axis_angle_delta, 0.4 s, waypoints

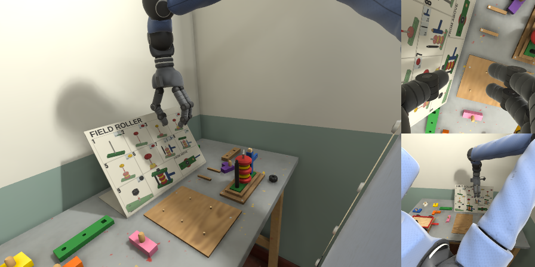R 709 0 260, -3 -3 -100, -80 -60 4, 51, tips 0 -37 177, 15 36 178, -15 36 178. Base. Camera 99 222 423, 83 -45 -32, -49 -87 -7

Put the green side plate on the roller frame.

position: -4.2 15.1 -1.5; rotation: 0.14 -0.15 -0.98 5.1; gripper: 5.2; thumb: 0.0 0.0 0.1; index: 0.0 0.0 0.0; middle: 0.0 0.1 0.0
base: 0.0 0.0 0.0
